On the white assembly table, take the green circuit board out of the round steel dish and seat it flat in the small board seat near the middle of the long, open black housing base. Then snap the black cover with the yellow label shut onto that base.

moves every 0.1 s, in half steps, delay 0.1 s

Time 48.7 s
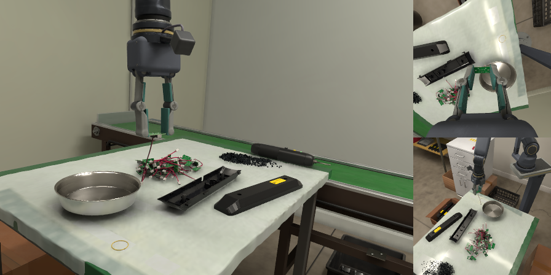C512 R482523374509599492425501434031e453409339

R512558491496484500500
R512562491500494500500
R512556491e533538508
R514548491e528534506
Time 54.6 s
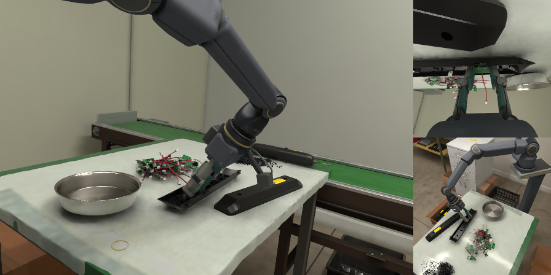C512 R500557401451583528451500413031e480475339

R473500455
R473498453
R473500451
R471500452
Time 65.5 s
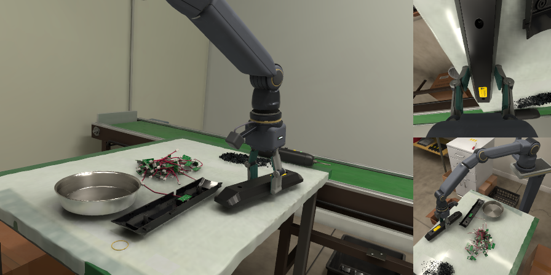C512 R536553411512599511431500572049e475461365

R440482469500488502500
R426496462500488502500
R424500460500488502500
R422502458498488502500
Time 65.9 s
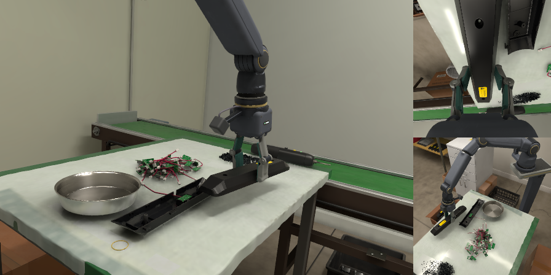C512 R523548404511599512425500566049e474444357

R422502460498486502500
R424500460500486500500
R426500462500488500500
R426500462498488502500
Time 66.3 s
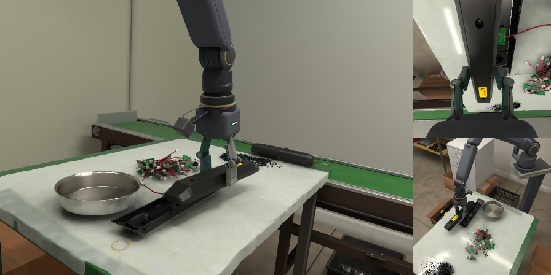C512 R508548396510599513420501560049e471435354

R428504464498488502500
R442512471500490502500
R459520480500494502500
R479520489
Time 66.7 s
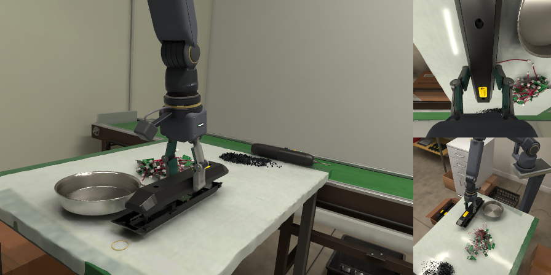C512 R492550388508599513415500552049e467427355

R494518496
R500512500
hold
hold
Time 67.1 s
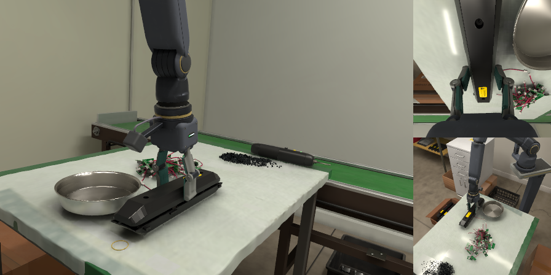C512 R491553387508599513414500552049e467429356

hold
R500504500
R502510500
R500512500500498498500
R500516500
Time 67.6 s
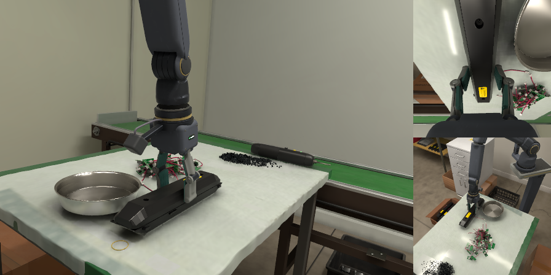C512 R491554387508599513414500552049e467430357

R500522500
R500528500
R500532500
R500534500
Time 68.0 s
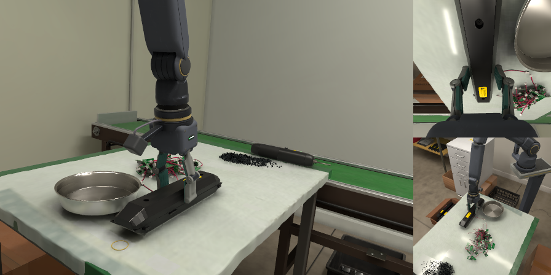C512 R491554387508599513414500551049e467430357

R500536500
R500534500498500500500
R500528500
R502522500
R502512500
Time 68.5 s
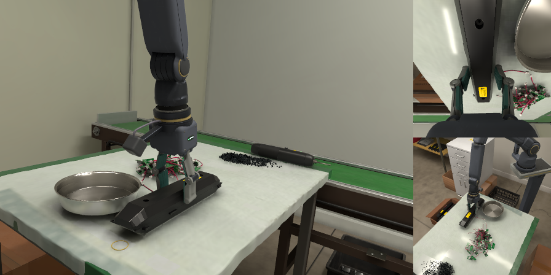C512 R491555387509599514414500551049e467430357

R502504500
R502498500
R502492502
hold
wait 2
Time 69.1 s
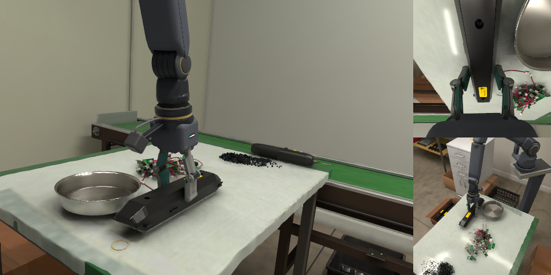C512 R491554387508599513414501551049e467429357

R500502500
R500506500500500500517
R500506500
hold
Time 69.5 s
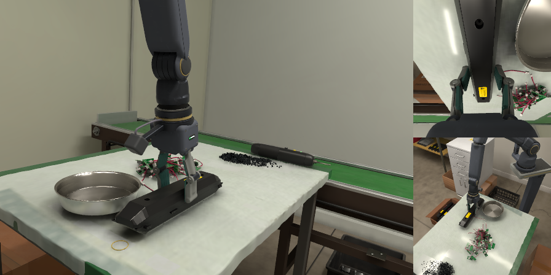C512 R491554388509599513414501551049e467430357

hold
hold
hold
R498500500500500500500
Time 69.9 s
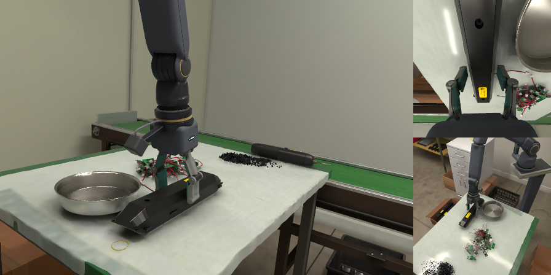C512 R491555388508599513414501551066e467430357

hold
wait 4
R502498500
R500490500
R500478500
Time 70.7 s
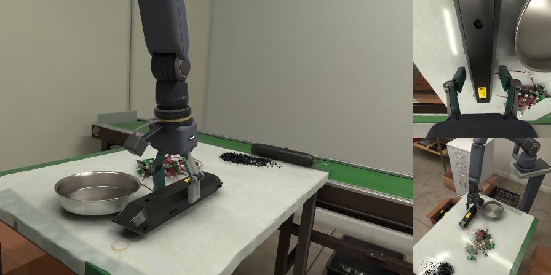C512 R491554388509599513414501551066e467429357

R500458500
R498438498
R492428494
R483426491
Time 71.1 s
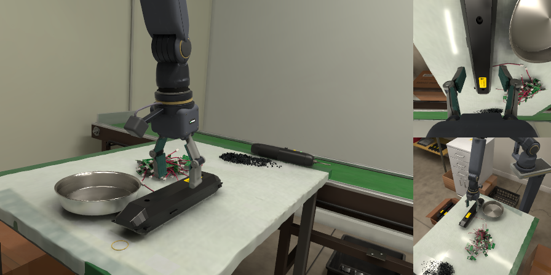C512 R491545387509599513414501551066e464423353

R471430486
R461438480
R463450482e460458466
R469460486
